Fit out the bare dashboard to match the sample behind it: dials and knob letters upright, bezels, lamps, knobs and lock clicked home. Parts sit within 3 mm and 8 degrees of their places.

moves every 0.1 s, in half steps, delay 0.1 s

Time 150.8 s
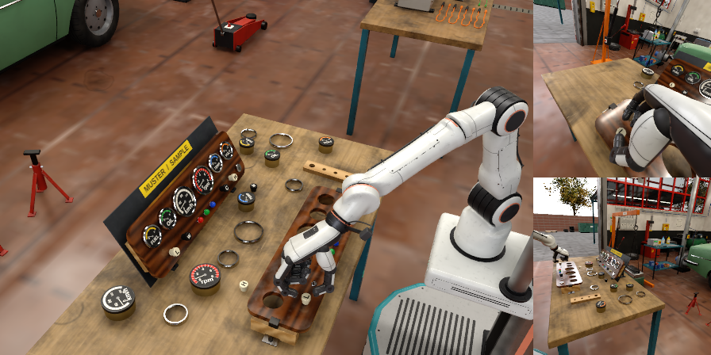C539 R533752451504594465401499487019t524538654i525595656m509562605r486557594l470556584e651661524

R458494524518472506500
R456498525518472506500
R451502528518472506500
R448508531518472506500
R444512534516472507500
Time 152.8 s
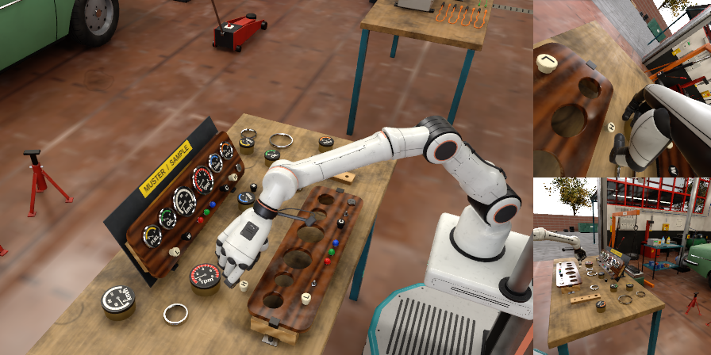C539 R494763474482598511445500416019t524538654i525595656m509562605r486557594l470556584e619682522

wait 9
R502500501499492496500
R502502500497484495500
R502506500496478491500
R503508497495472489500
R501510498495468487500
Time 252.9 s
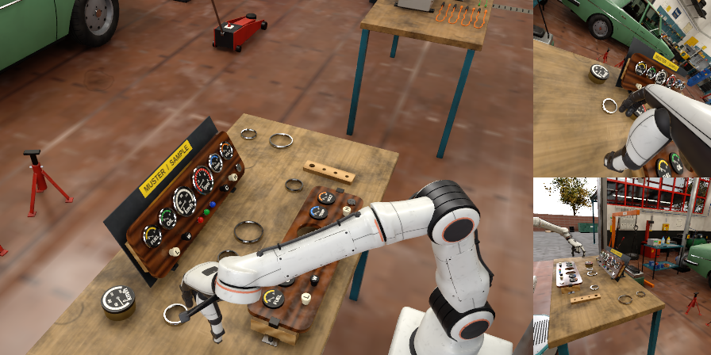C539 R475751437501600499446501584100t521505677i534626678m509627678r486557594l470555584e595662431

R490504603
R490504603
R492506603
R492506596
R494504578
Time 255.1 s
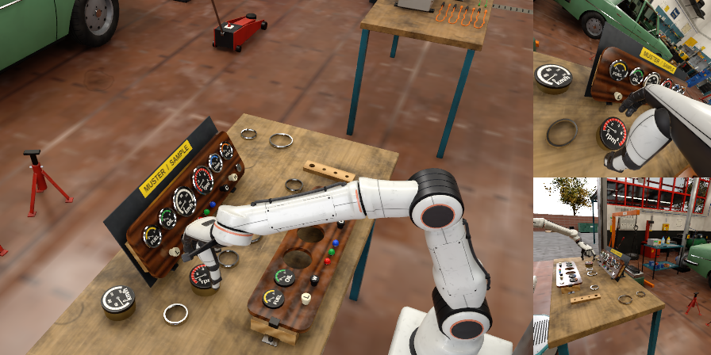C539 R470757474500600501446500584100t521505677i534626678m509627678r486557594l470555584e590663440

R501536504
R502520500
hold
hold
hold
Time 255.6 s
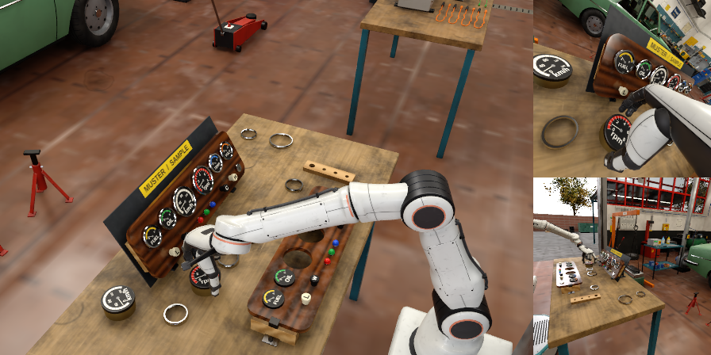C539 R469763475500600501446500584100t521505677i534626678m509627678r486557594l470555584e589664441

hold
Rt500504500i500497500m500495500
hold
Rt500504500m500495500
Rt500504500i500497500m500495500
Ri500497500m500495500
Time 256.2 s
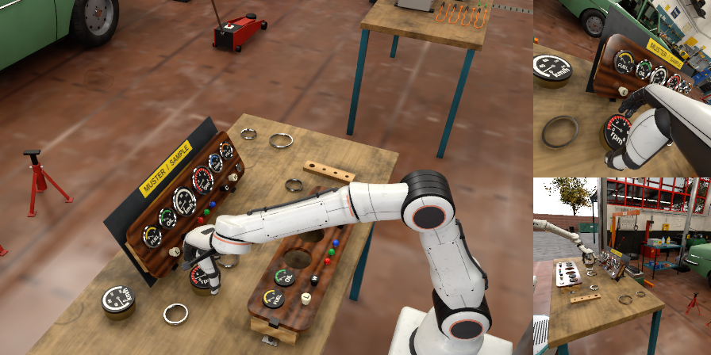C539 R469763474500600501446500584091t521510677i534623678m509621678r486557594l470555584e589664441

Rt500504500i500497500m500495500
Rt500504500i500497500m500495500
Rt500504500i500496500m500495500
Rt500504500m501500500
Rt500499500i500496500
Ri500496500m500501500
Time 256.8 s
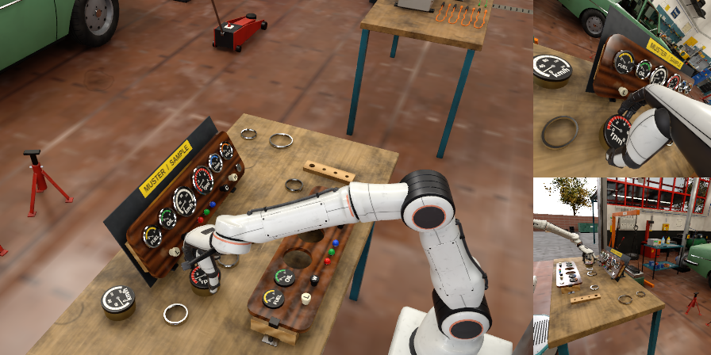C539 R469763474500600501446500584081t521514677i534617678m509617678r486557594l470555584e589664441

Ri500496500
Ri500495500
Rt500501500i500499500m500499500
Rt501514499i499494499m500493499r500500498l501500498
Rt502528497i499487498m500487497r500500496l501501496
Rt502537494i498482497m500482496r500500496
Rr500500496l501501496
Rt502538493i498480497m500480496r500500496l501501497
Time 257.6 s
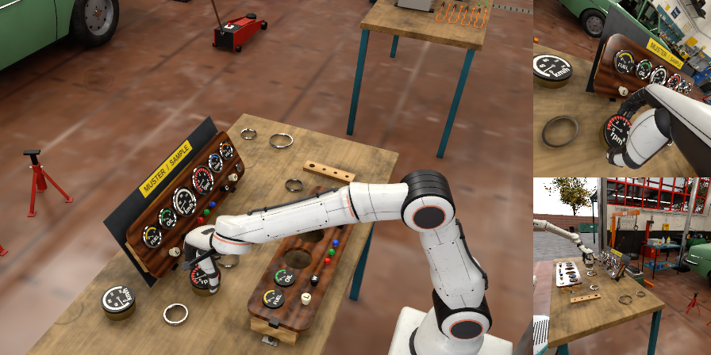C539 R469763474500600501446500584076t521517677i534612678m509615678r486557590l470556581e589664441

Rr500501496l501501497
Rr500501496l500501497
hold
Rr500501496l500501497
R505484503
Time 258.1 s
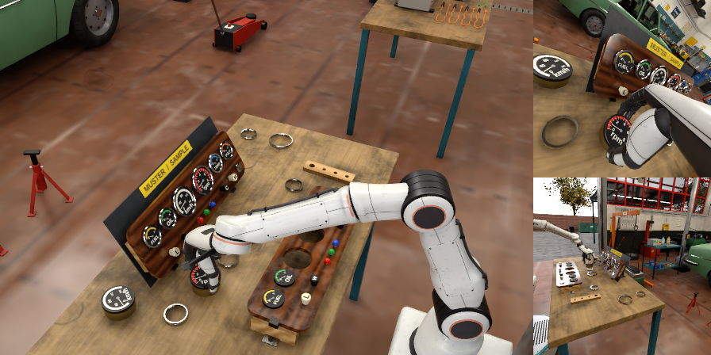C539 R469763474500600501446500584075t521517677i534612678m509615678r486558584l470558576e589664441

R512460505r500501496l500501497
R530444515498492500500
R560444529498480500500r499502498
R582454542500474500500
R591462546500472500500
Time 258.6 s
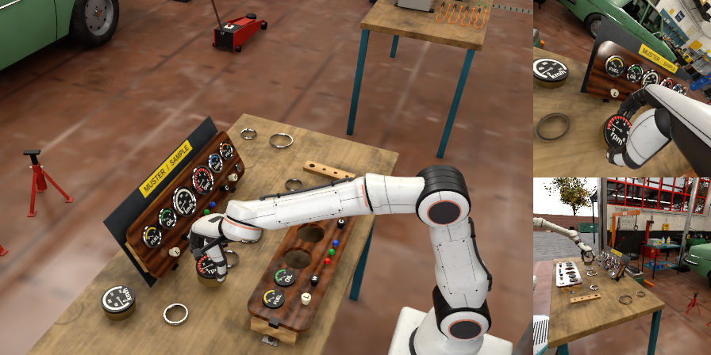C539 R478753479500600500438500579075t522517677i534612678m509615678r486560580l469559573e604658441

R596466547500470500500
R594468548498472500500
R591470546498472499500
R584472544500474498500
R582474540500474498500
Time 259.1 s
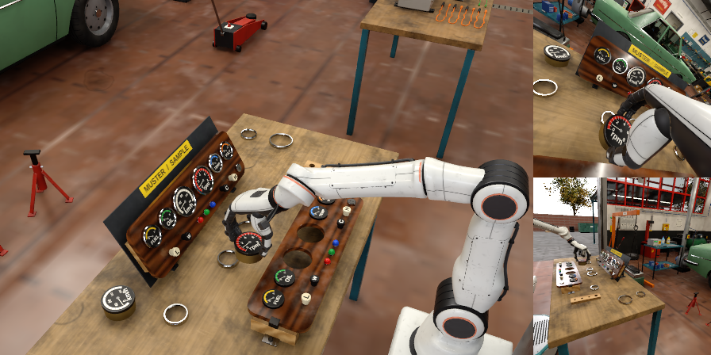C539 R503745492499600500419499558075t522517677i534612678m509615678r485560580l469559573e628655437

R580478541500474498500
R582480540500474498500
R584484542500476498500
R588488543500476498500
R589496545499474496500
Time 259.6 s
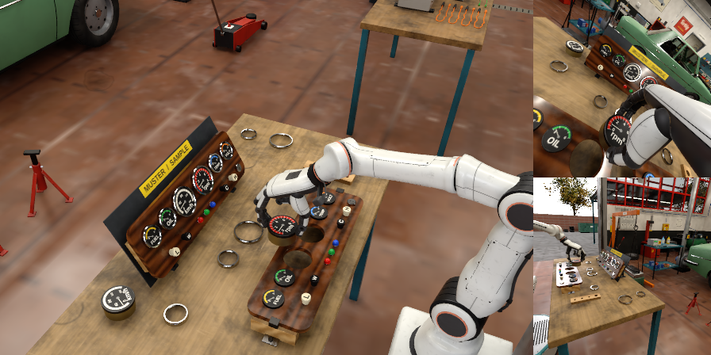C539 R526740504498600501407498537075t522517677i534612678m509615678r485560580l469559573e636656429

R587506545499472496500
R563520532497480497500
R535536516
R514532505499498496500
hold
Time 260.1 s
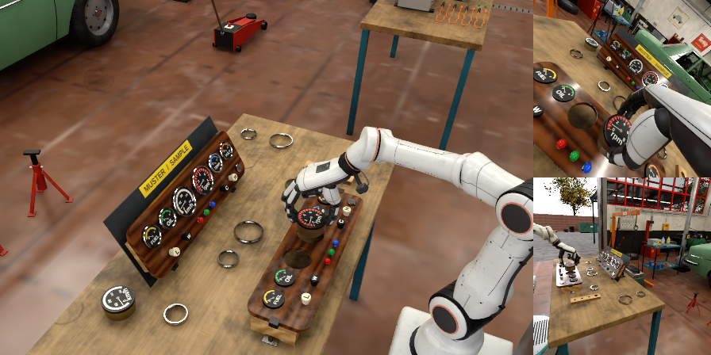C539 R542745512499600500402499521075t521517677i534612678m509615678r485560580l469559573e633656428

hold
hold
hold
hold
R500498498
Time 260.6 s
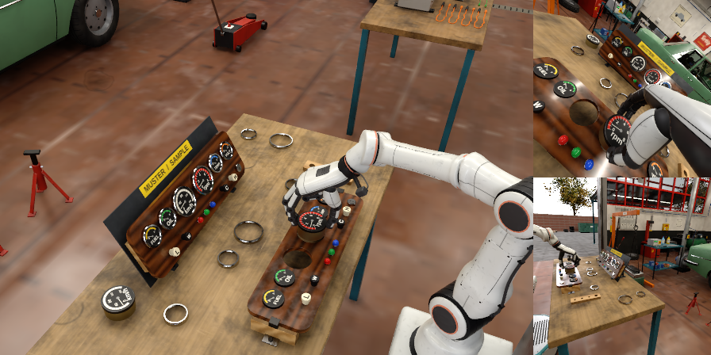C539 R542746512500600500402500520075t521517677i534612678m509615678r485560580l469559573e633656429

hold
R500498498
hold
hold
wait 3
R502504508
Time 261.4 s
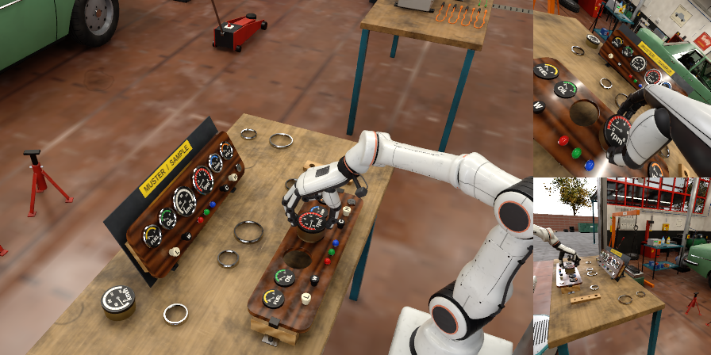C539 R542746512500600500402500520075t521517677i534612678m509615678r485560580l469559573e633656429

R503510514
R503514512
R503512503
R502512500
R502510500
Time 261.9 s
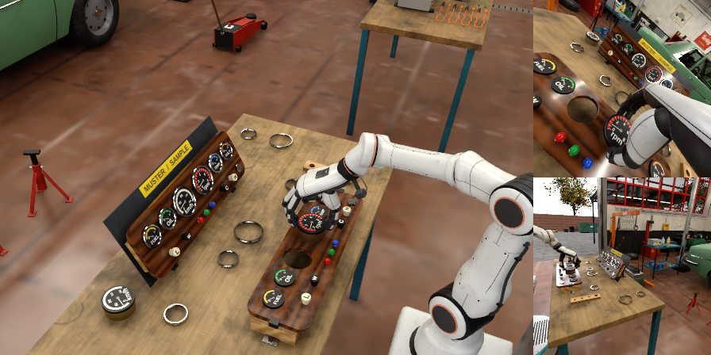C539 R542750514500600500402500520075t521517677i534612678m509615678r485560580l469559573e631656431

R502508500
hold
hold
hold
hold
R499492496
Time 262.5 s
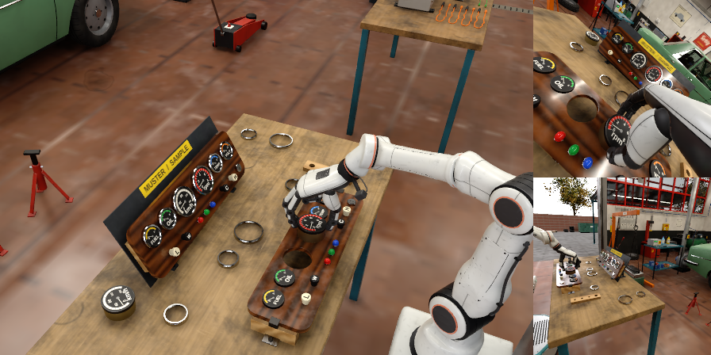C539 R543750515499600500402499521075t521516677i534612678m509615678r485560580l469559573e631656431

R500480498
R502482500
R502490500
hold
hold
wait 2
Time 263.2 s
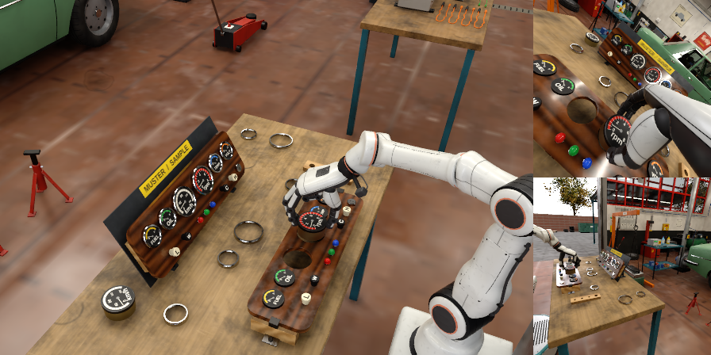C539 R543748514500600500402500520075t521516677i534612678m509615678r485560580l469559573e632656430

hold
R500504500t504538493r500501499
R499510502
R500512502
R500512500
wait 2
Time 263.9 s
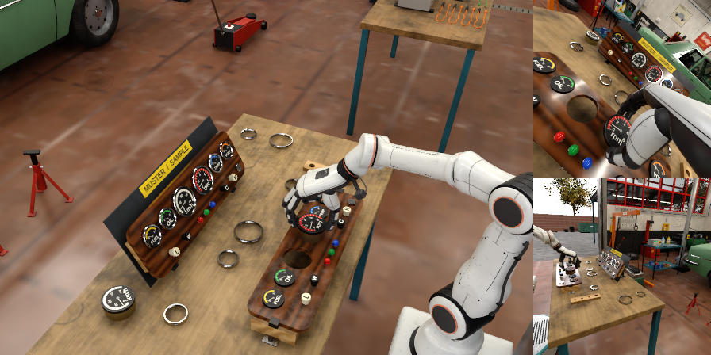C539 R542750515500600500402500521075t522516677i534611678m509614678r486561579l469559572e631656431

hold
hold
hold
R502508500
R502518500
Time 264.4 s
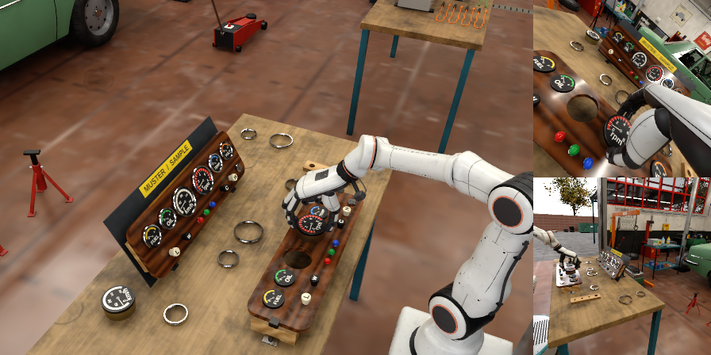C539 R542752515500600500402500520075t522516677i534611678m509614678r486561579l469559572e631656432

R500520500
R500516500
R501508498
Rt501539493
hold
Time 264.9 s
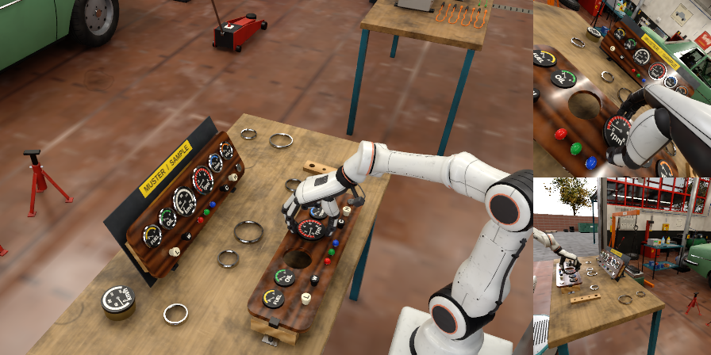C539 R542756514500600500402500520075t522516677i534611678m509614678r486561579l469559572e630656433

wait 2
R500500500t501520498i499491499m500491498
Rt501500500i500499500m500499500
Rt500499500i500501500m500501500
Rt500499500i500502500m500502500
Rt500499500i500503500m500503500
Rt500498500i500503500m500503500
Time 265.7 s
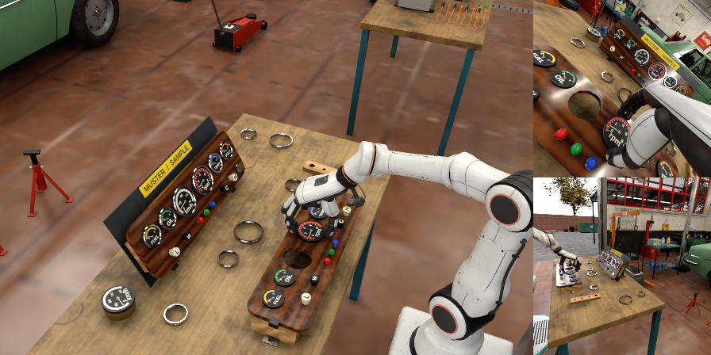C539 R542756514500600500402500521080t522513677i534613678m509616678r486561579l469559572e630656433

Rt500497500i500506500m500505500r500498505l501498504
Rt500499500m500505500l500498504
Rt500501500m500505500r500496506l501498508
Ri499501500r500498507l501498506
Rr500499506l500500504
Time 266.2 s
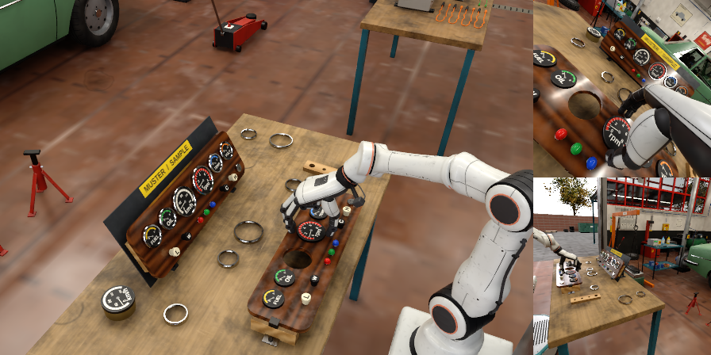C539 R542756514500600500402500520087t522512677i534619678m509622678r486557587l469556580e630656433

Rr500500506l500500502
Rr500500503l501500503
Rm500500501r500500503l501500502
Rl501500502
R500486500t500494500i500507500m500507501
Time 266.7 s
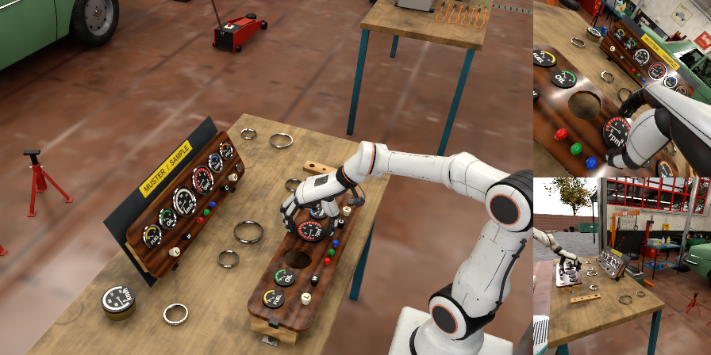C539 R542756514500600500402500520087t522513677i533619678m509622678r486557593l470556584e630656433

R500460500t500493500i500508500m499509500l500499501
R500450500500492500500m500505499
R502462500500480500500m500500499
R502480501498470499500
R500488502498464499500
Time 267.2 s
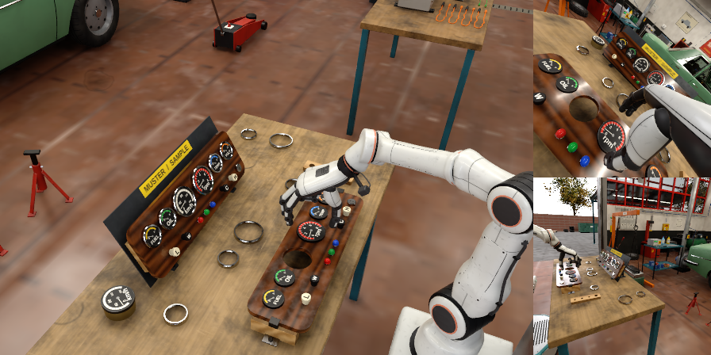C539 R543747514500600501400500507100t522506677i533627678m509628678r486557594l469555585e630656433

R500492500498468500500m500499500
R500494500498476500500
R500496500498484500500
R500500500
hold
